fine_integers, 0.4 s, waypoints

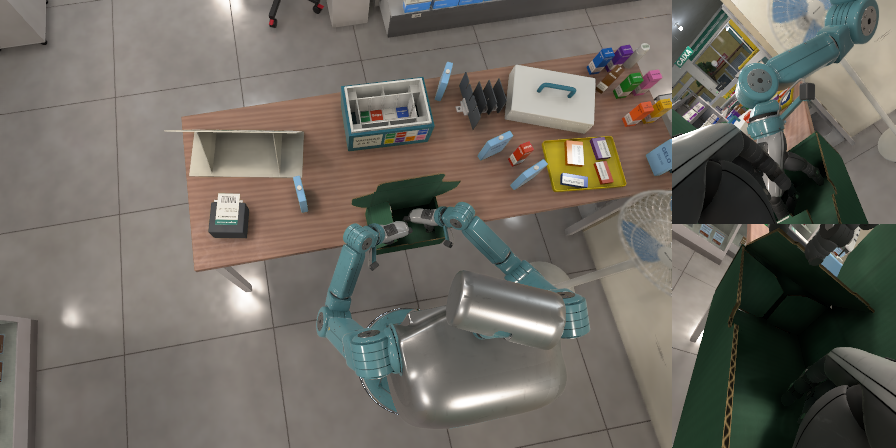R 461 -39 796, 1 1 -100, 56 83 2, 49, tips 15 1 124, 15 86 125, 6 44 72. L 403 54 916, 6 -23 -97, -24 94 -24, 26, tips 14 -18 124, 16 -75 126, 6 -44 74. Base. Camera 71 331 2278, 29 -6 -96, -19 -98 0
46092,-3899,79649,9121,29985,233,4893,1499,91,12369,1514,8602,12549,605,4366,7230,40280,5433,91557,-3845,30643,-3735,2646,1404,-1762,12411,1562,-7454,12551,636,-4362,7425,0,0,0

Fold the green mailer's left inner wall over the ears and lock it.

45869,-4252,77665,9190,30066,-27,4536,1520,541,12492,1500,8797,12573,607,4367,7243,40423,4119,88804,-3755,30654,-3782,2088,1593,-2280,12402,1562,-7475,12553,636,-4364,7437,0,-2,0
